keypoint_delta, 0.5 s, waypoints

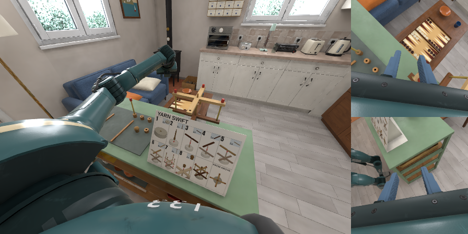R 599 274 80, -54 68 50, 69 0 73, 48. L -64 278 729, -13 73 67, 98 0 19, 36. Base. Head 34 40. Camera 621, 0 64 77, 100 0 0

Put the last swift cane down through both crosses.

R501500499499501501499501501 L501500499499499501499499501 B499507500 E500500
